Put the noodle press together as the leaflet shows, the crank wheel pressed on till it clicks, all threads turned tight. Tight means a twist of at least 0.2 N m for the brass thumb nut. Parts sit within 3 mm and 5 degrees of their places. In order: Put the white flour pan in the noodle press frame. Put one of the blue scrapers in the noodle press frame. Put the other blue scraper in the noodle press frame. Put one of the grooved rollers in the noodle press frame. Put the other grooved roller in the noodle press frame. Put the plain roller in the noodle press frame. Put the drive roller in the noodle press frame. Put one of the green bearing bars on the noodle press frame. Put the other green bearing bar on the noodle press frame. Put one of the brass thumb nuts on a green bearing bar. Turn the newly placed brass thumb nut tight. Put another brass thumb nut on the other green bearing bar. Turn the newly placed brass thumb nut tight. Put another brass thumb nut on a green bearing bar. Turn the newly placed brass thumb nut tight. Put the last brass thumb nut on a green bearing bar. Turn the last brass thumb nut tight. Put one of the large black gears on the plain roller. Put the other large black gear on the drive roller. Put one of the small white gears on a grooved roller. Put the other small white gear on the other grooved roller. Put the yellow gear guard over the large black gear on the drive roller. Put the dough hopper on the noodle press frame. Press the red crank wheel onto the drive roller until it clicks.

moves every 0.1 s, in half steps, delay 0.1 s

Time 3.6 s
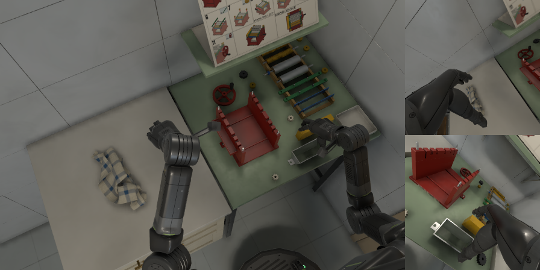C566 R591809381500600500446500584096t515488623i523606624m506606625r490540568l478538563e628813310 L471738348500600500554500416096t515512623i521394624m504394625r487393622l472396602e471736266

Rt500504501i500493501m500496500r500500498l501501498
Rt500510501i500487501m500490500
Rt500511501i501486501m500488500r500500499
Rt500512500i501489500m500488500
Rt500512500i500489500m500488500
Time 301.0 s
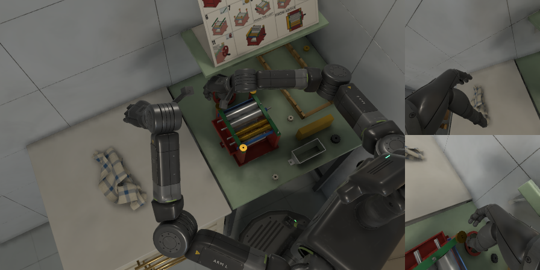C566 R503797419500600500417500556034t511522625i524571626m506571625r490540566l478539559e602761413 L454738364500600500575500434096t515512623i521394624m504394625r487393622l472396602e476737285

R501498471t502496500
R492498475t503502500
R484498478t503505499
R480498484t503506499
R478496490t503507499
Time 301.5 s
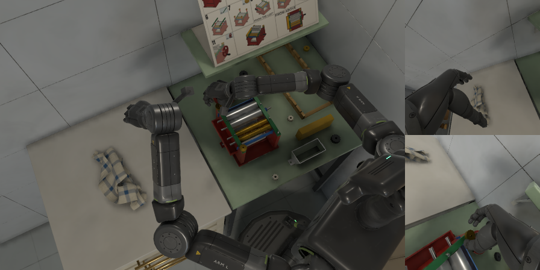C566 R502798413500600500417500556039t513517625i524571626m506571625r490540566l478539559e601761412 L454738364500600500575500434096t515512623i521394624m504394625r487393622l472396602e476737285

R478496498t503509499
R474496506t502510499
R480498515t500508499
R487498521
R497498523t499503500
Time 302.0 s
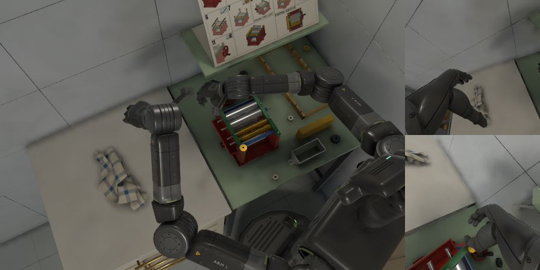C566 R496798414500600500417500556030t517526624i524571626m506571625r490540566l478539559e595761410 L454738364500600500575500434096t515512623i521394624m504394625r487393622l472396602e476737285

R504496524t499499500
R509496522t499496501
R516498517
R521500513t498495501
R526500506t498495500
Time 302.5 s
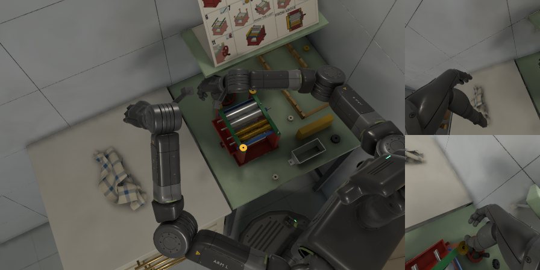C566 R497797420500600500417500556029t516527624i524571626m506571625r490540566l478539559e596760411 L454738364500600500575500434096t515512623i521394624m504394625r487393622l472396602e476737285

R528498499t498493500
R530500489
R526498480t499491501
R523500473
R519498468t502494501
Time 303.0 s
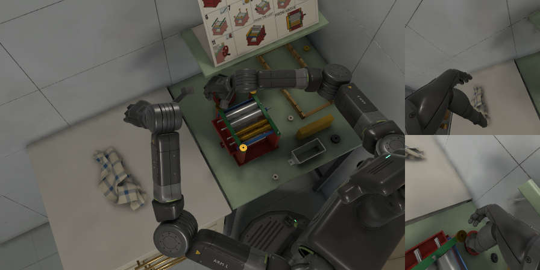C566 R504797419500600500417500556035t512521624i524571626m506571625r490540566l478539559e602761413 L454738364500600500575500434096t515512623i521394624m504394625r487393622l472396602e476737285

R511498465t503497501
R507498469500494500500t502501500i500498500e501496502
R500498480500480500500t501511499i499495499m500496499
R501498493500468500500t500504500i500499500m500498500
R502498499500462500500t500506499i500498499m500497499
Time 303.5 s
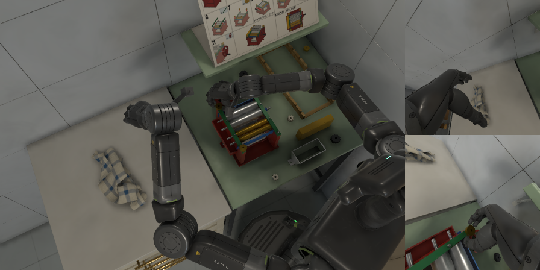C566 R505798412500600500412500548030t515523624i523568625m506569625r490540566l478539559e604761413 L454738364500600500575500434096t515512623i521394624m504394625r487393622l472396602e476737285

R502500499500460500500t499500500i500502500m500501500
R502498499500458500500t500501500
R501498497500460500500t500499500
R501498497500464500500
R502498499500472500500
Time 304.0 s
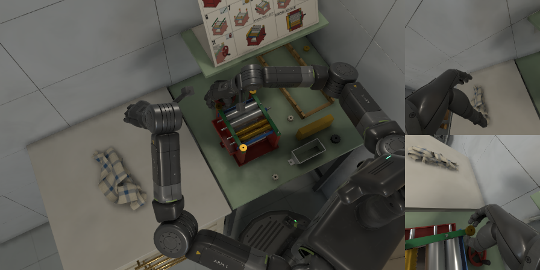C566 R505798412500600500401500516030t515525624i523569625m506569625r490540566l478539559e607761414 L454738364500600500575500434096t515512623i521394624m504394625r487393622l472396602e476737285

R502498499
hold
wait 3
R503498497500498500500
R504498494t500502500i500498500m500498500
Rt500505500i500496500m500496500
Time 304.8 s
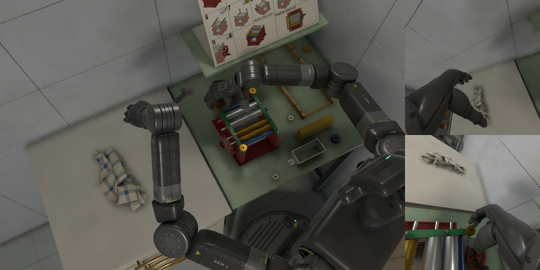C566 R506798412500600500400500506030t515525624i523569625m506569625r490540566l478539559e607761414 L454738364500600500575500434096t515512623i521394624m504394625r487393622l472396602e476737285

Ri500496500
Rt500504500i500496500m500496500
Rt500504500i500496500m500501500
Rt500499500i500495500
Rt500505499i500498499m500497499
R502498499501500502500t502518494i499492497m500490497r500500498l501500498
R502498499501504502500t502521494i499491497m500489497r500500497
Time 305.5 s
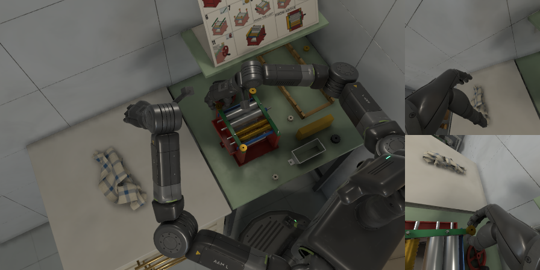C566 R506798412500600500400500506022t515529624i524563626m506567625r490540566l478539559e607761414 L454738364500600500575500434096t515512623i521394624m504394625r487393622l472396602e476737285

R502498499500524500500t503523492i498490497m500489496l501501497
R501498497500548500500t503523491i498489496m499488495r500500497
R499498498500562500500r499500497l500500498
R499498498500564500500t505526489i498487495m499486494l500500498e481498495
R500496500500562500500t506529488i497486495m500485494r500500497l500500498
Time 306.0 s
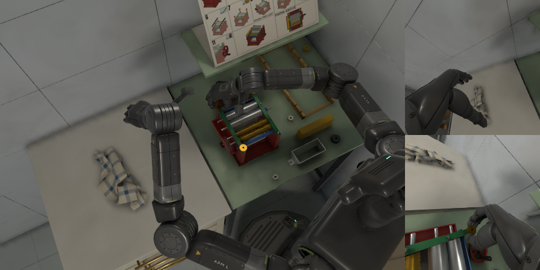C566 R506798412500600500405500532017t513532623i524562625m506566625r490540561l479540555e607761414 L454738364500600500575500434096t515512623i521394624m504394625r487393622l472396602e476737285

R500496500500558500500t508532486i497485495m500483493l500501498
R500496500500556500500r500501497l500501498
R503496501502554499500t511533485l500501498
R503498501502548499500
R503498503500544500500t512533485i497488495m499482492r500501499l500501499
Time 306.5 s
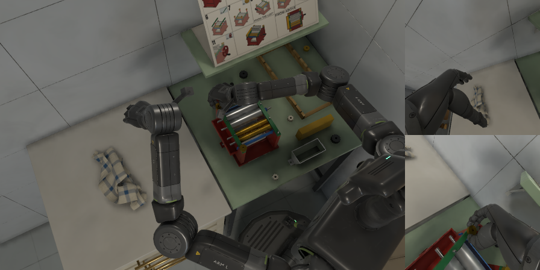C566 R505798411499600500434499575015t513533623i524559624m506566625r490541557l478541552e598762411 L454738364500600500575500434096t515512623i521394624m504394625r487393622l472396602e476737285

R506498504499538498500t506532485i497486494m499478490
R507498506499532498500
R509496505499520498500i497488495r499501499
R509498505500510500500
hold
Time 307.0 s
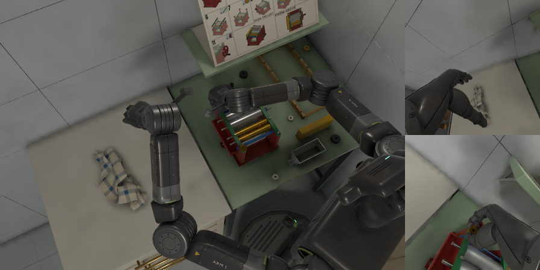C566 R504798411500600500454500589013t514534623i524556624m506567625r490542556l478542551e593763409 L454738364500600500575500434096t515512623i521394624m504394625r487393622l472396602e476737285

R510498504
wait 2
Rt504517494i498495498m500488496
Rt500499500i500500501m500499500
Ri500501500m500501500
Rt500499500i500501500m499501500
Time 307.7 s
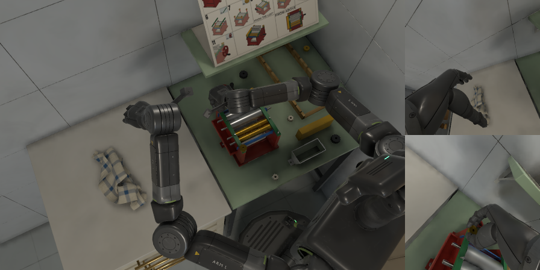C566 R504798411499600500454499589015t514533623i524558624m507568626r489542556l478542551e593763409 L454738364500600500575500434096t515512623i521394624m504394625r487393622l472396602e476737285

R509498505499502498500t500499500i499501499m499501500
Rt500498499i499501499m500502499
Rt500493500i499507499m500505499r500500503l501498502
R504500500t500492500i499508500m500502499r500499504l500499503
Rt501494501i499509501m500499500r501497504l501498505
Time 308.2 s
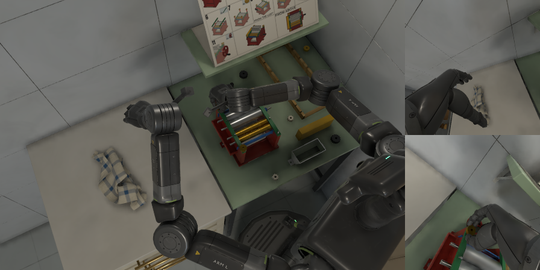C566 R505798412500600500456499590027t514527623i524565624m506572625r490542558l478541552e593763409 L454738364500600500575500434096t515512623i521394624m504394625r487393622l472396602e476737285

Rt501498501i499504501r500499505l500500504
Ri500500501r500500504l500500502
Rt500501500r500500504l500500502
Ri500499500r500500502
Rr500500502
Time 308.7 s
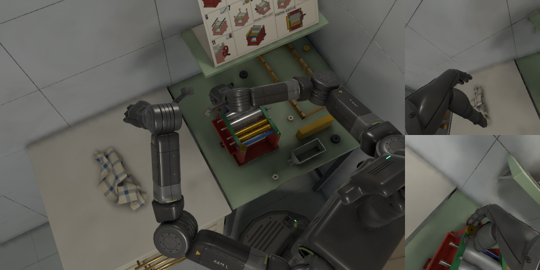C566 R505798412500600500456500590032t515523624i524570626m506570625r490540564l478540557e593763409 L454738364500600500575500434096t515512623i521394624m504394625r487393622l472396602e476737285

Rl501500501
R501496497
R501484497
R502472499l500499501
R502466499e495478504
R504468498
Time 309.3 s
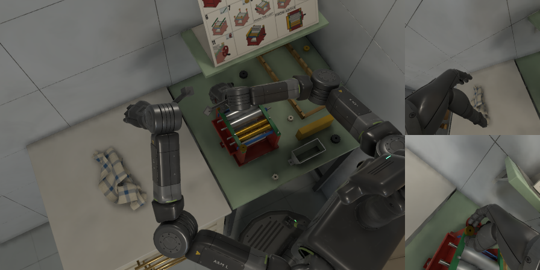C566 R505794412500600500455500590031t515524624i524570625m506570625r490540566l478539559e592761409 L454738364500600500575500434096t515512623i521394624m504394625r487393622l472396602e476737285

R502478499
R502490499
hold
hold
B500500501
B499505510
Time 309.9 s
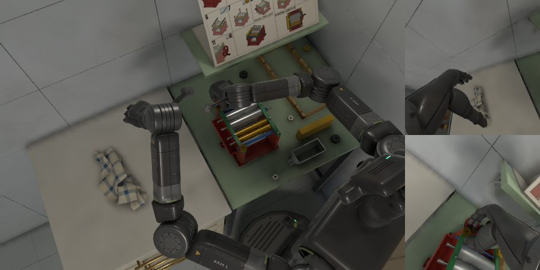C566 R505792412500600500455500590031t515524624i524570625m506570625r490540566l478539559e592759409 L454738364500600500575500434096t515512623i521394624m504394625r487393622l472396602e476737285

B498514527
R500496494 B496523545
B495529557
B494531562
B494529558
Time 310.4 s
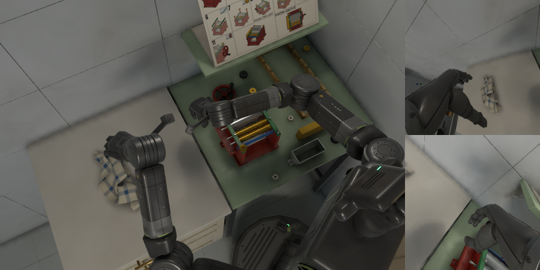C566 R484791390500600500443500582031t515524624i524570625m506570625r490540566l478539559e574759401 L440738336500600500583500445096t515512623i521394624m504394625r487393622l472396602e473737264

B495524547
B497515530
hold
hold
hold
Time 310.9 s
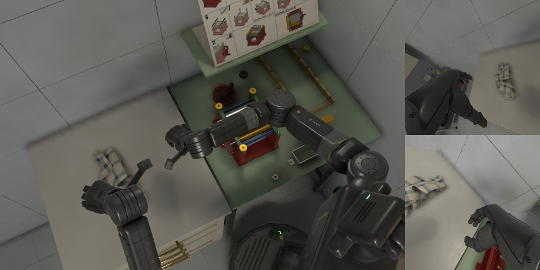C566 R470791368500600501434500575031t515524624i524570625m506570625r490540566l478539559e554759389 L432738309500600500589500455096t515512623i521394624m504394625r487393622l472396602e474737239

hold
hold
hold
hold
hold
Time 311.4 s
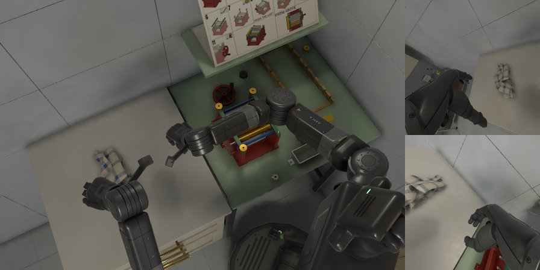C566 R470791369500600500434500575031t515524624i524570625m506570625r490540566l478539559e554759389 L432738310500600500589500455096t515512623i521394624m504394625r487393622l472396602e474737239

hold
hold
hold
R528496514502502499500t500499500i500501500
R555494533506504498500
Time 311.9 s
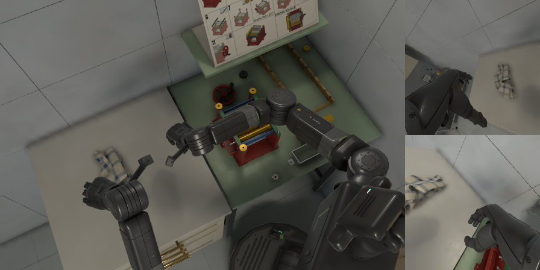C566 R471791370500600500434500575032t515524624i524570625m506570625r490540566l478539559e555759390 L432738310500600500589500455096t515512623i521394624m504394625r487393622l472396602e474737239

R587494557508506499500
R607492570510506498500
R621492577511508495500e605490558
R624488578511508495500e611482553
R623490576511508495500e614480544
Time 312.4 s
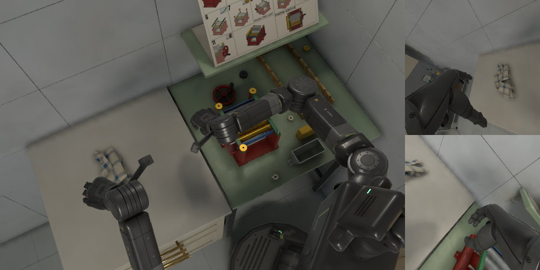C566 R493790385502600508438495578033t515523624i524571625m506570625r490540566l478539559e572759400 L433738310500600500589500455096t515512623i521394624m504394625r487393622l472396602e474737239

R620490575510508494500e619480537
R616492580510510494500e617472527
R612496586512510493500
R607504594512510493500
R600508599511512491500
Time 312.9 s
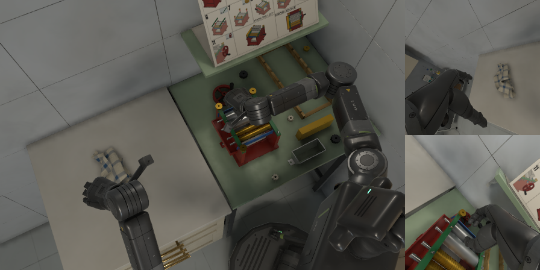C566 R522789406508598517444490582033t515523624i524571625m506570625r490540566l478539559e602753409 L433738310500600500589500455096t515512623i521394624m504394625r487393622l472396602e474737240

R590512601510512492500
R581514600510512492500
R578520604511512491500
R574522605512512493500
R574524605510512494500
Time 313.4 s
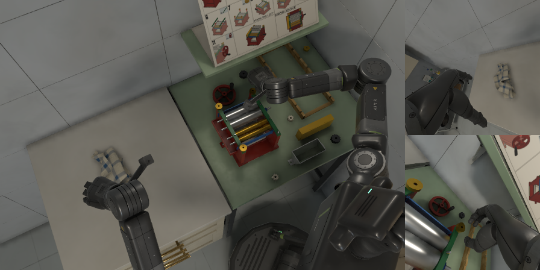C566 R546794435517595525452486587033t515523624i524571625m506570625r490540566l478539559e628745407 L433738310500600500589500455096t515512623i521394624m504394625r487393622l472396602e474737240

R579526610510512494500
R580530609508510494500
R582532609508510494500
R585534605507508497500
R587536604507506497500
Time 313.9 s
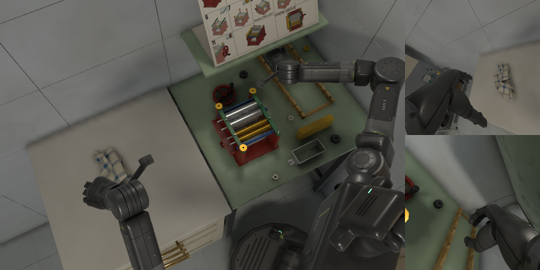C566 R564801460524593529459483590033t515523624i524571625m506570625r490540566l478539559e636741404 L433738310500600500589500455096t515512623i521394624m504394625r487393622l472396602e474737240

R591538603508504499500
R592542600506504500500
R595544597505502502500
R593546593502500504500
R594552591498496505500
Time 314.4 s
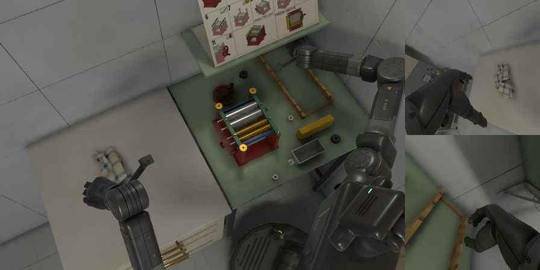C566 R586812486526591532462479590033t515523624i524571625m506570625r490540566l478539559e640740403 L433738310500600500589500455096t515512623i521394624m504394625r487393622l472396602e474737240

R589554582493494505500
R569544560490492506500
R546532537487490505500
R526522520489492505500
R515510509
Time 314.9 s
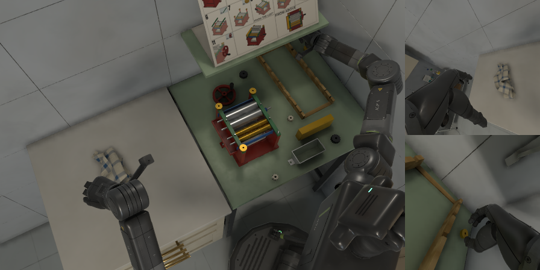C566 R604823502520595525457485589033t515523624i524571625m506570625r490540566l478539559e635745404 L433738311500600500589500455096t515512623i521394624m504394625r487393622l472396602e474737239

R504502500499498503500
hold
hold
hold
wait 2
R498496494
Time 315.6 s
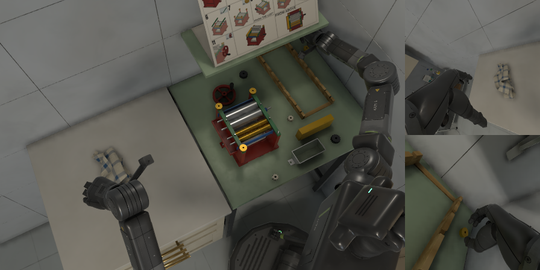C566 R605824503519595524456486589033t515523624i524571625m506570625r490540566l478539559e634747405 L433738310500600500589500455096t515512623i521394624m504394625r487393622l472396602e474737239

R497496493
hold
hold
hold
R501500497497500497500
